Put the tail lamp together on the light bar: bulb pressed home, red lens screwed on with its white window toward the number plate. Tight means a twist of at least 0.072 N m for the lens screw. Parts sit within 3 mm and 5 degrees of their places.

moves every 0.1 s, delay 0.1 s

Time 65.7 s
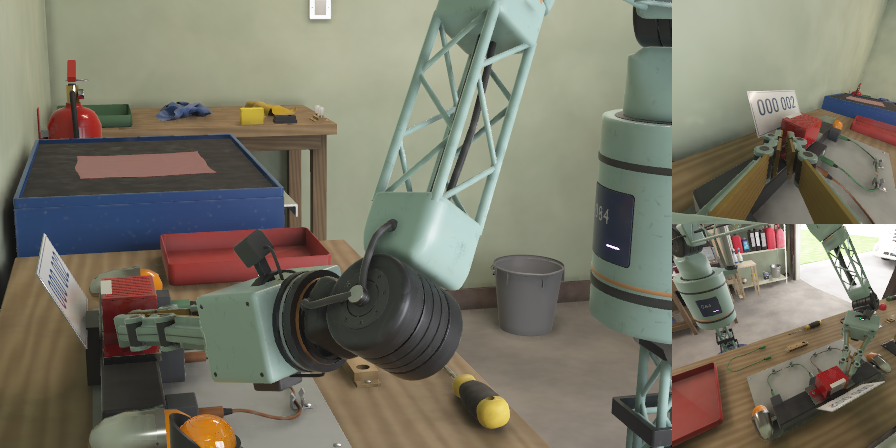C513 R449585495426525562564499577008e553475507

R499499499
hold
hold
R500501500
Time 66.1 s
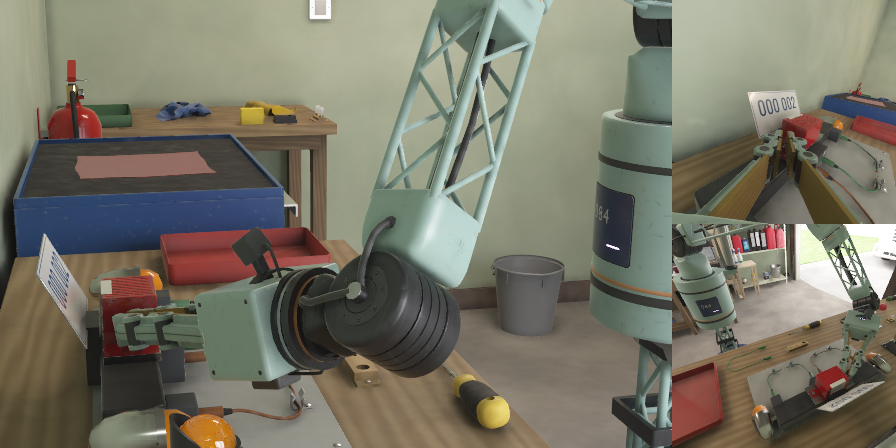C513 R449585494426525562564499577008e553475507

hold
R500502500
hold
R500502500
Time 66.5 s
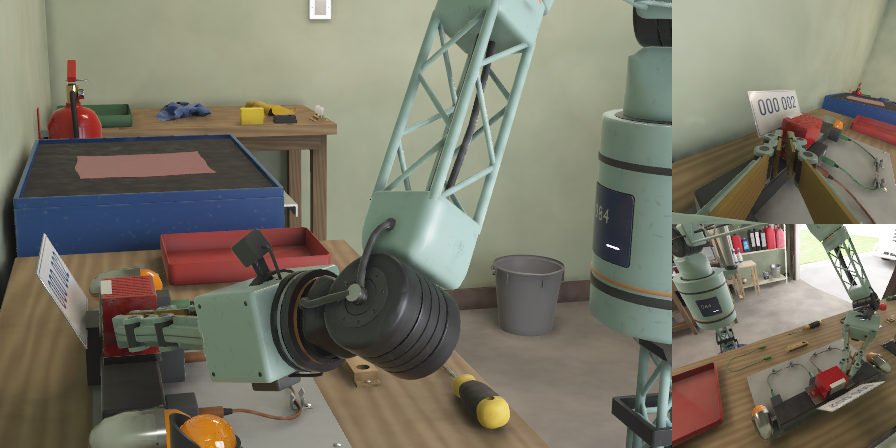C513 R449586494426525562564499577008e553475507

R500502500
hold
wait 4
R500500500500500500505
hold
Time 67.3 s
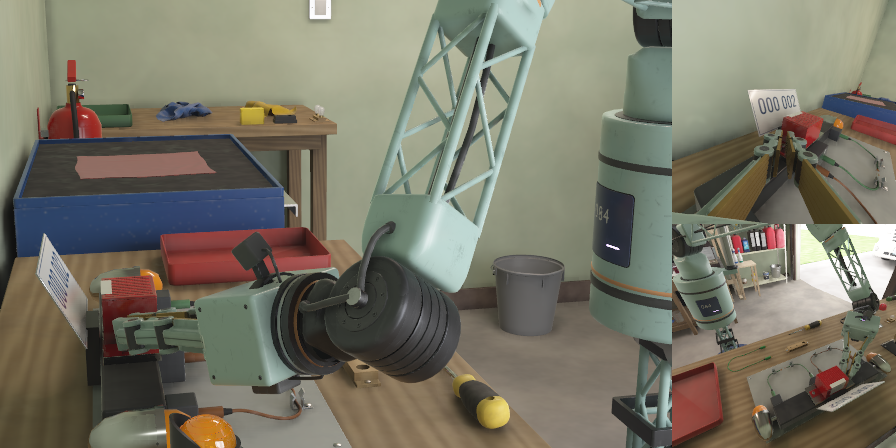C513 R449586494426525562564499577008e553475507

hold
hold
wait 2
R501498500
R502495498
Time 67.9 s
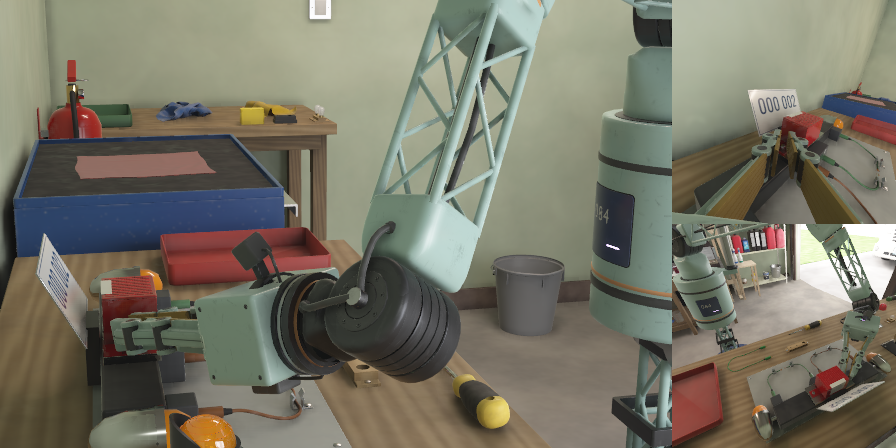C513 R449586494426525562564499577013e553475507

R506491495
R511487492499501500500
R521485489498502499500
R531486487497503498500
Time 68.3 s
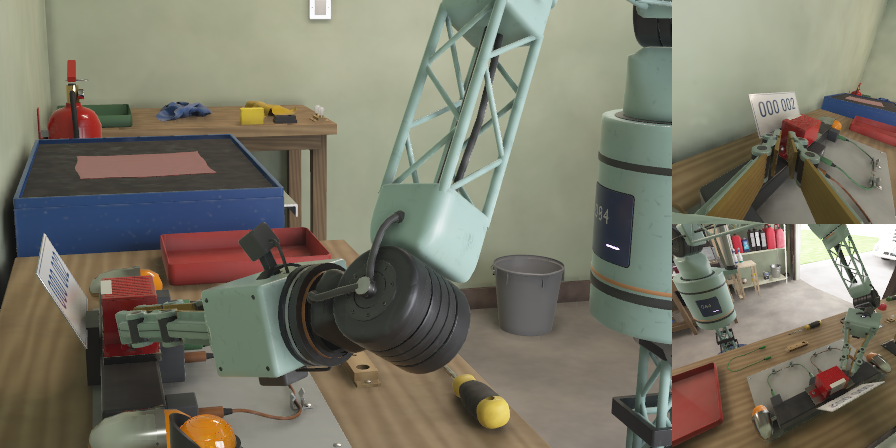C513 R452582492426526562564500577013e556471506

R544491486495506497500
R553496488492509496533
R560501491490511494500
R563504493489513493500
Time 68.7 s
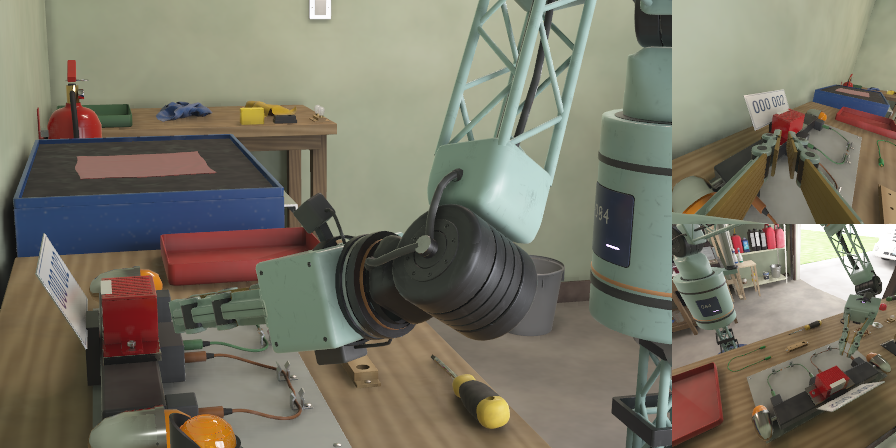C513 R472579487432534565570504571014e567461502

R565505494488515492500
R566506494489516492500
R566506494489516492500
R566507493489517491500
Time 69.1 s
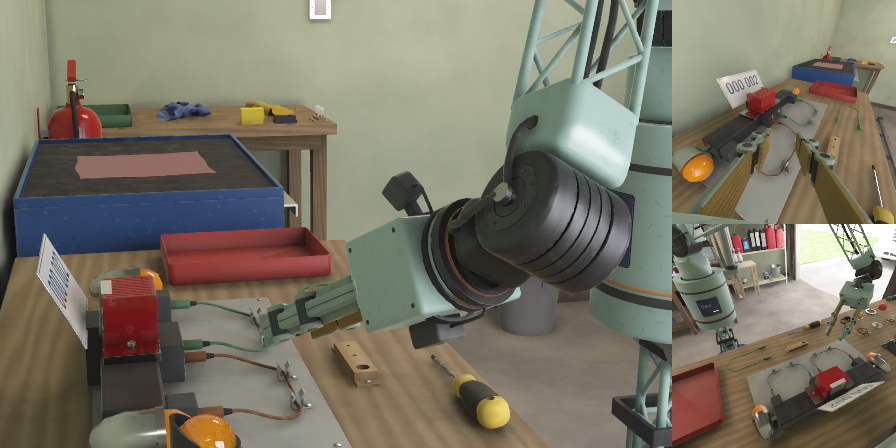C513 R499581484448550569582508557046e577452501

R565506494490517491500
R564506494491517491500
R559505494492517491500
R551504495493516491500
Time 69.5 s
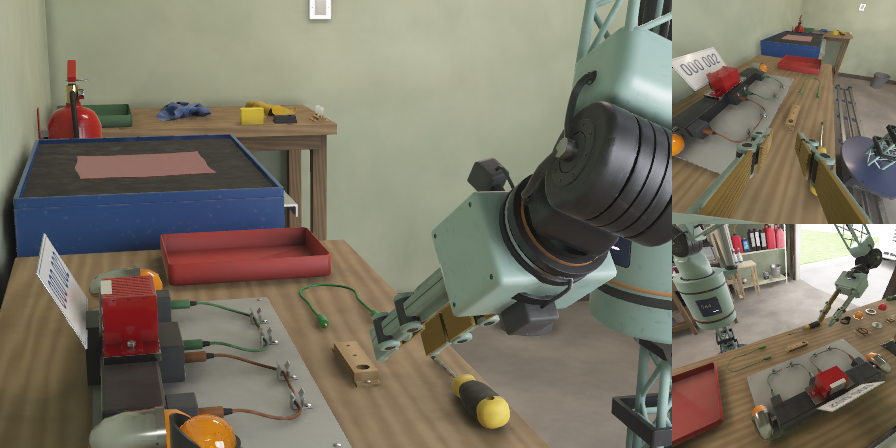C513 R526583481468564570592506538046e584445501

R537504496495512493500
R525503497497509495500
R513502499
R504501500
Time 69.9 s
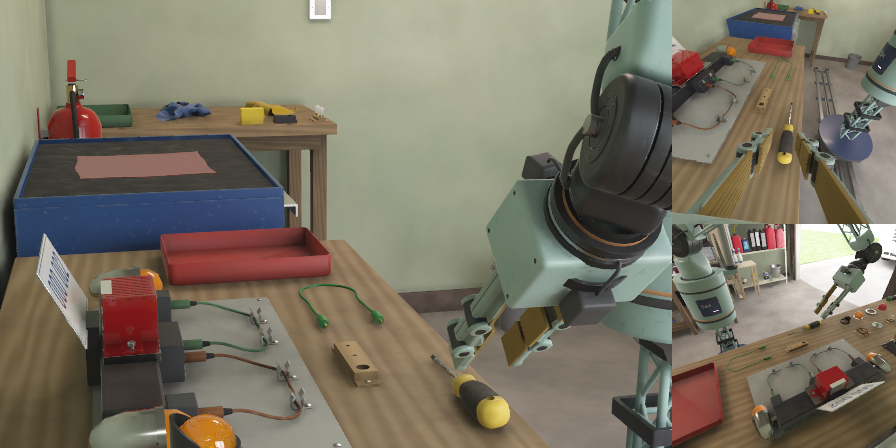C513 R541584479481570569597502524046e586443501

hold
hold
hold
hold
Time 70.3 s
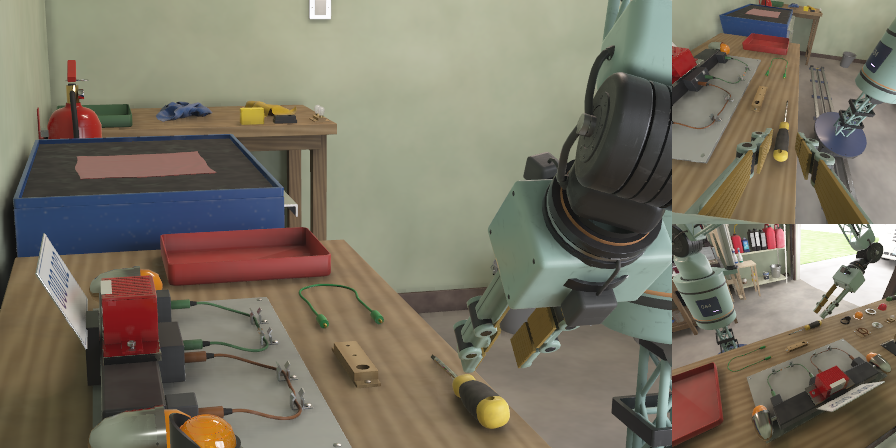C513 R541584480483570569597500523046e585443501

hold
R500502500
R499506501499501499500
R498512504
R498517507
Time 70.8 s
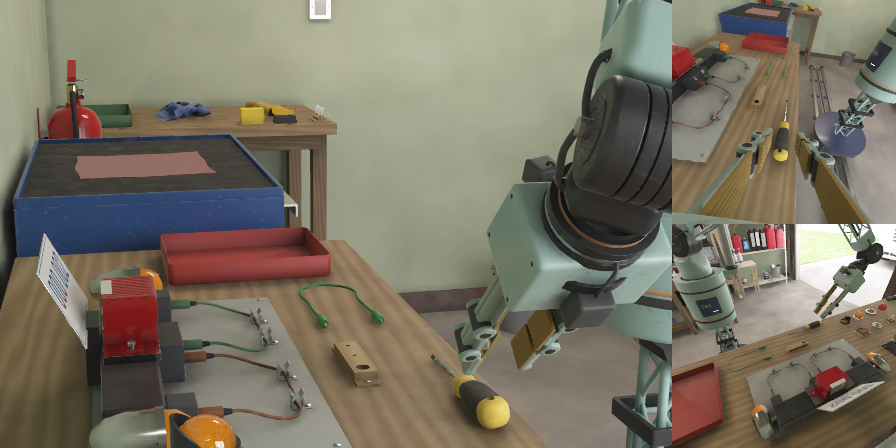C513 R541586480484571569597500522046e584445501

R498522509
R498524509
R498521509
R498516507
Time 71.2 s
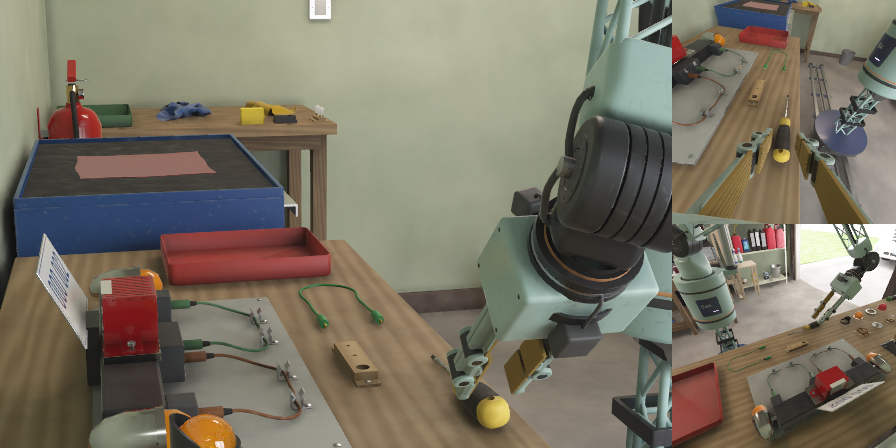C513 R540595484485571569598499522046e582450500

R499510504
R499506502
hold
R500501500
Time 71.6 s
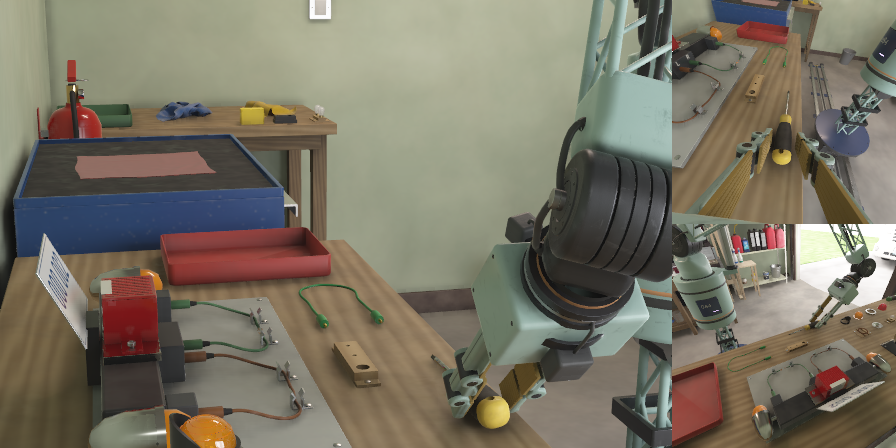C513 R539599485485571569598500522046e581451500

R500500500500501500484
R500500500
R500500500500500500500
hold
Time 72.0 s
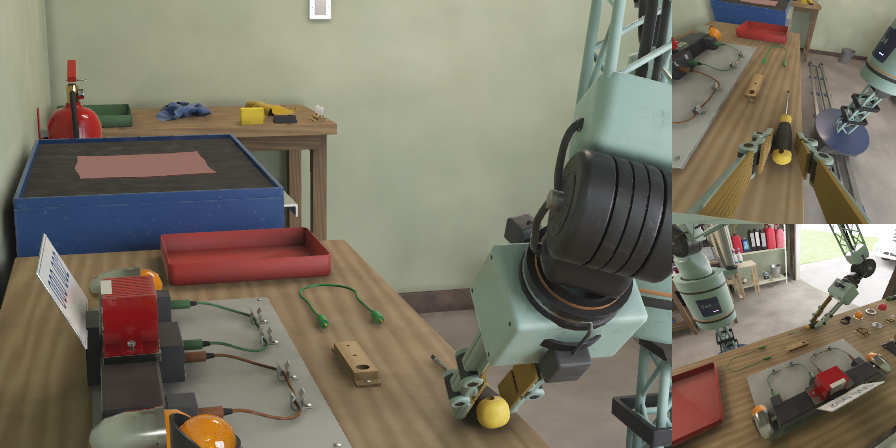C513 R539599485485571569598500521033e581451500

hold
hold
R500499500500499500495
R501498501500497500500
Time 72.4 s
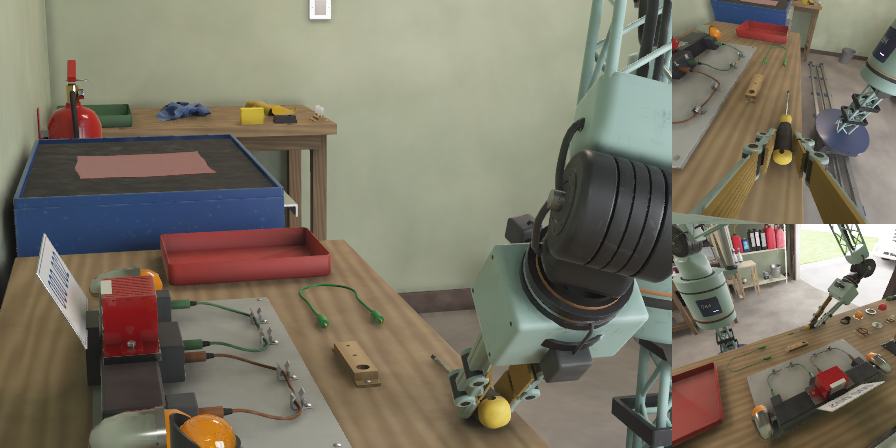C513 R539599485485571569598500522033e581451500

R504497502500493501500
R507496503500488501500
R511497504500483501500
R513498505500481501500
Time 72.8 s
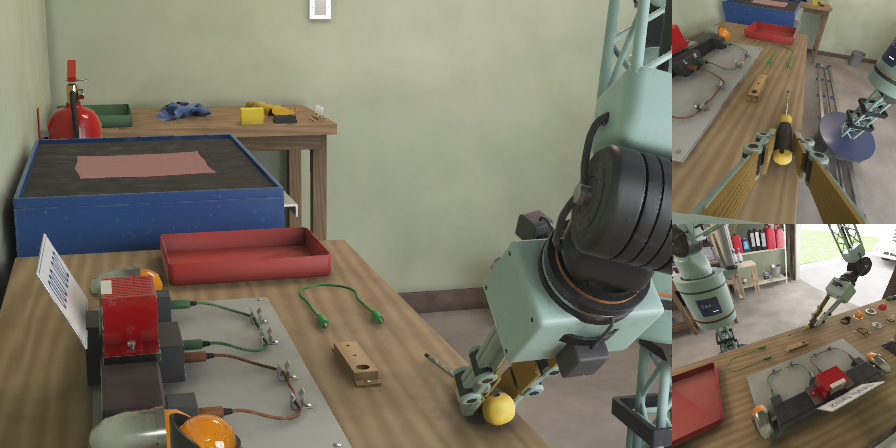C513 R541598486476571566594500534033e588445499

R513499505501481500500
R511500504501483499500
R507502503500488499500
R504502502500494499500
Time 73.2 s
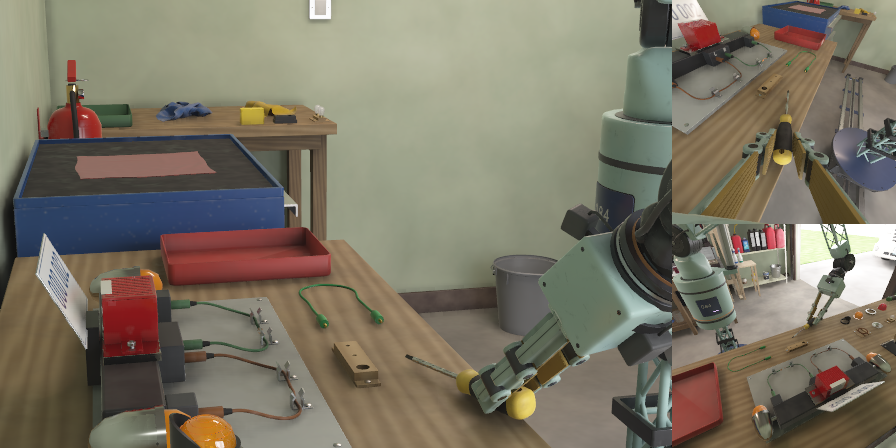C513 R546599488459571557581500558033e598438499

R502502501500498499500
R501502500501500500512
hold
R500501499500500500500
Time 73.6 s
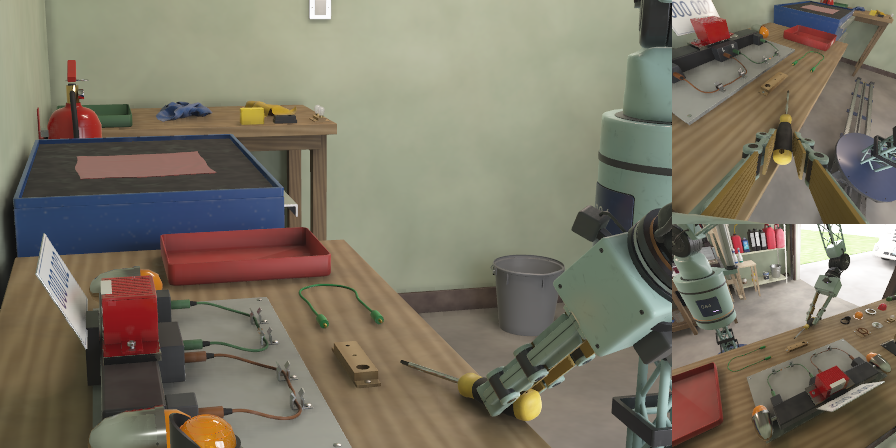C513 R547599489457571556579500561033e599438499

hold
hold
hold
hold
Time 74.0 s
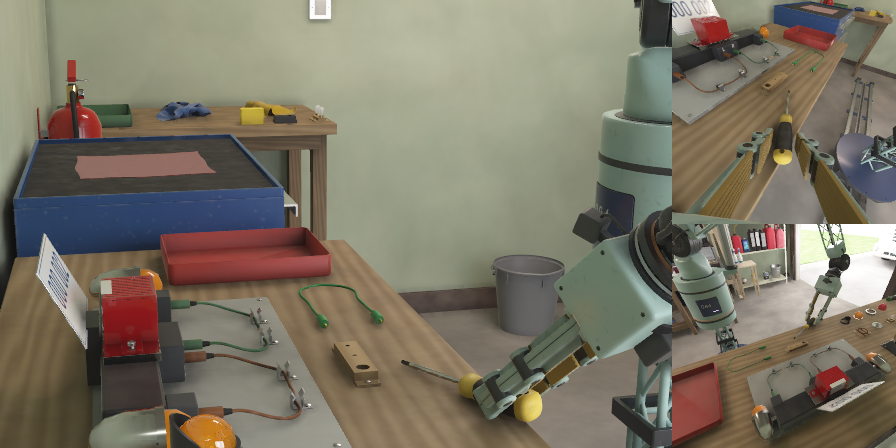C513 R547600488457571556579500561045e599438499

hold
R500499500502500501500
R500498501505500503500
R500499501509500507500
R500500501512500509500
R499501500513500511500
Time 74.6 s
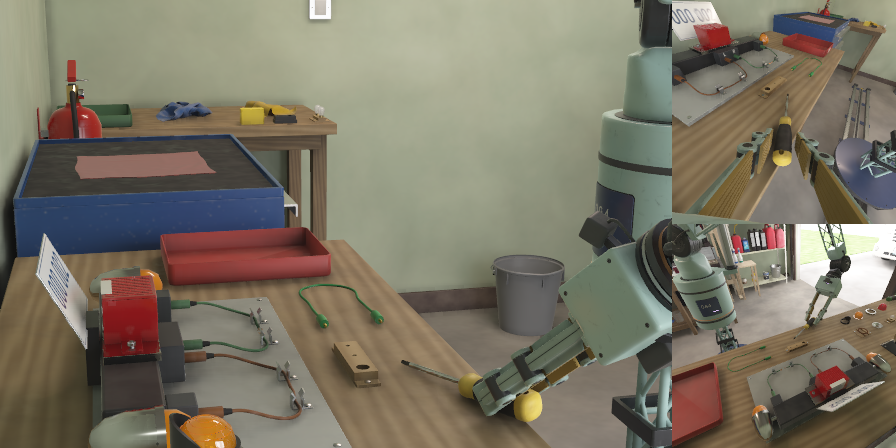C513 R547599489454564562580499561045e602446495

R498502500514499512500
R499503501515499512500
R500503501516499513500
R499503501516499513500
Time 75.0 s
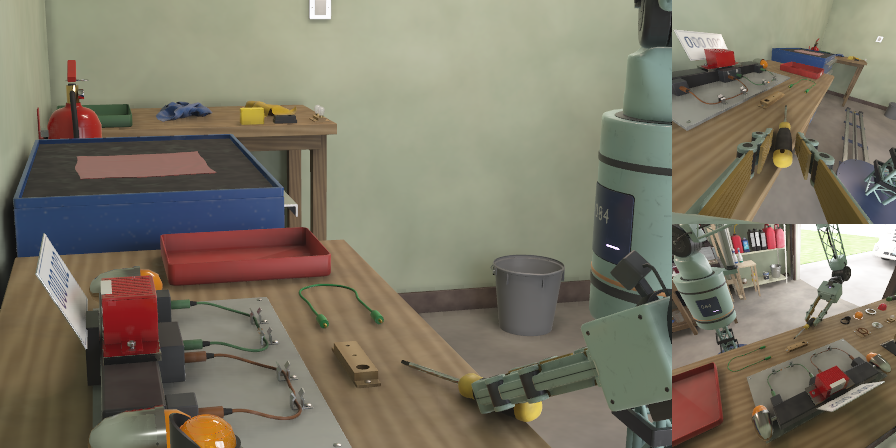C513 R547600489446543572580499560045e606465488

R499503501515499513500
R499504502514499512500
R499504502513499511500
R499504501511499508500
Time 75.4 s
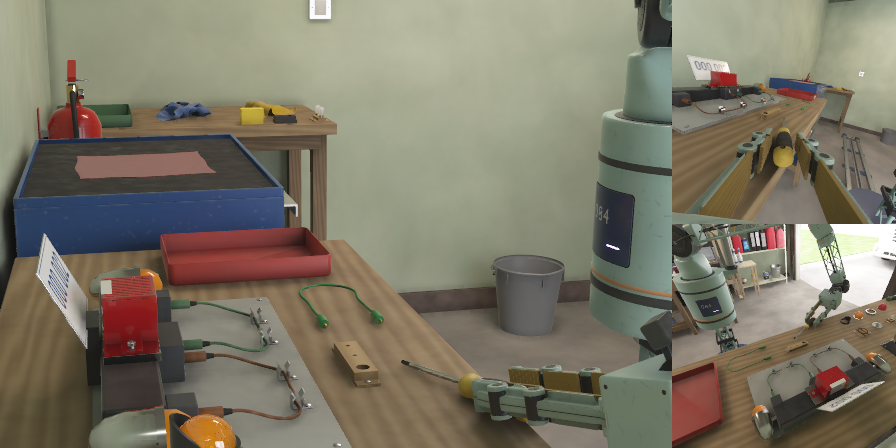C513 R546601489441519578580500560045e608487484

R499503501508499506500
hold
hold
hold
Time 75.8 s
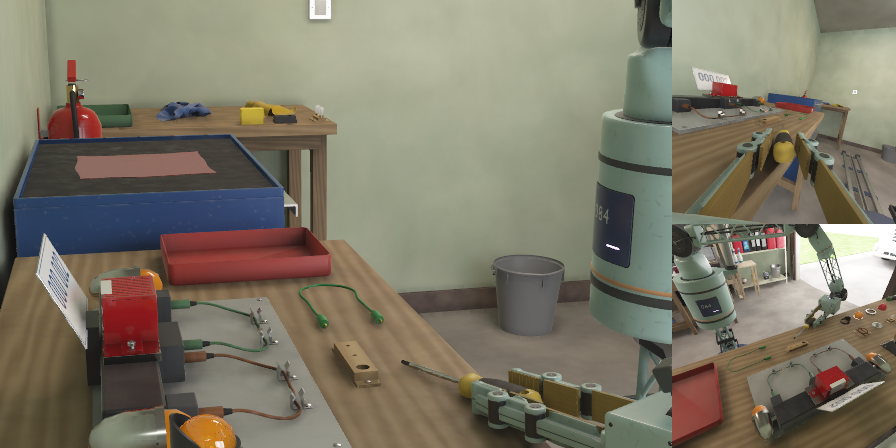C513 R546602490440508579580500560045e608494483

hold
hold
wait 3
R500501500500499501500
hold
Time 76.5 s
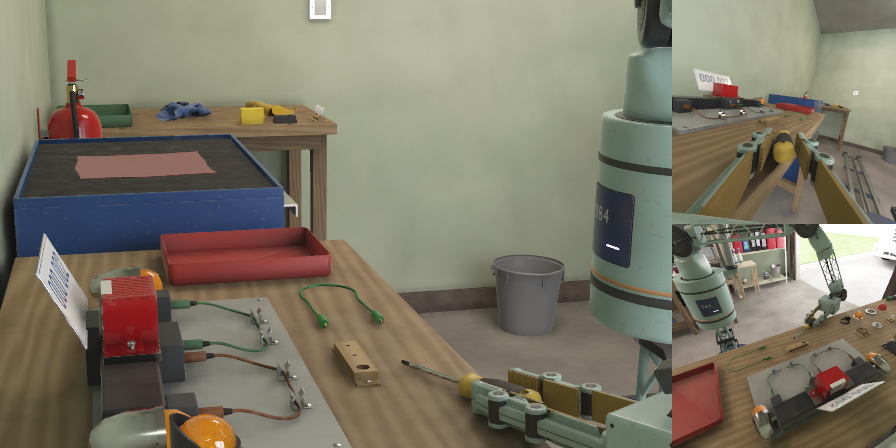C513 R546602490439507579579500561045e609494483

hold
R500500499
R500500500500500500460
R500500500500500500460
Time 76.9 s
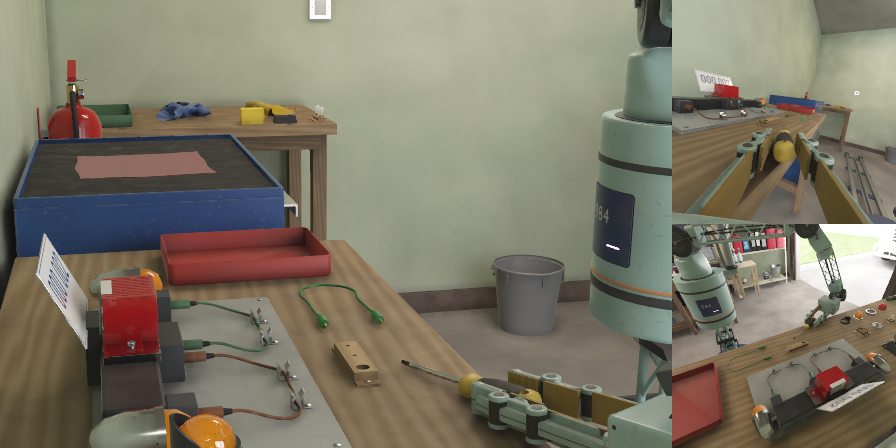C513 R546602490439507579579500561045e609495483

R500500500500500500460
R500500500500500500460
R500500500500500500467
hold
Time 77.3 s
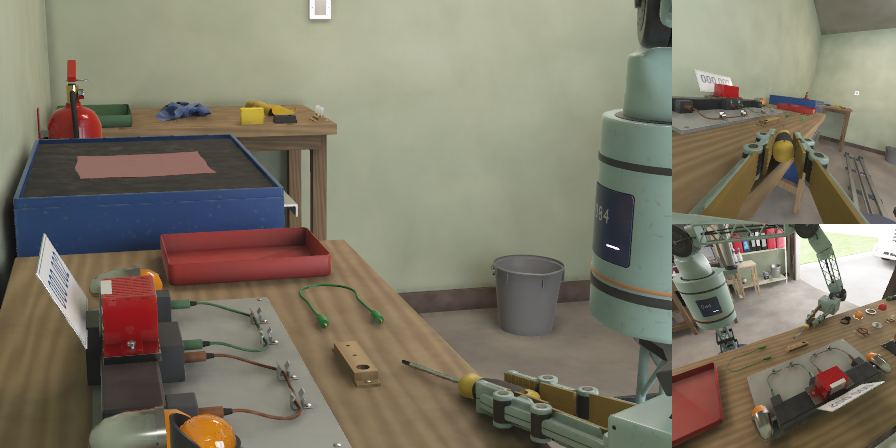C513 R546602490439507579579500562032e609495483

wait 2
R500497500
R500492500500500499500
R498483500500501497500
R495474501500503494500
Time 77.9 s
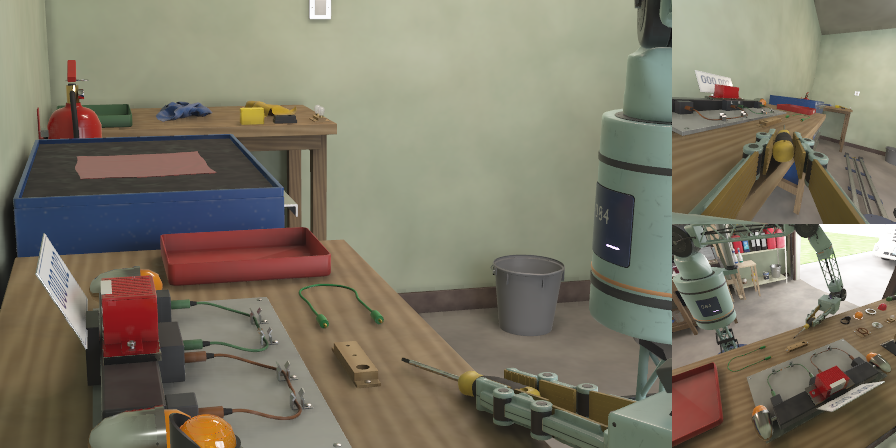C513 R546600490438508578579500562032e609491483

R490463502499505488500
R485455502497506483500
R483452502495507479500
R481453502495506477500
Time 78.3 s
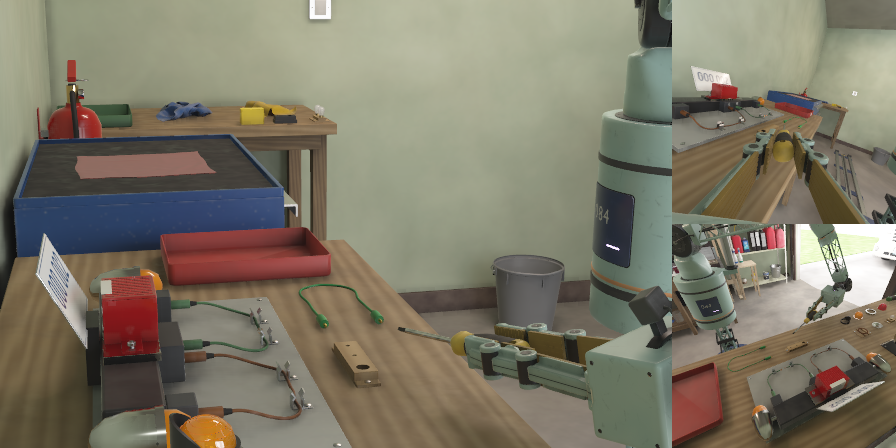C513 R541584490445521581580486558032e601465489

R481454501494505477500
R481454502493503478500
R480453502492502479500
R479453502490500479500
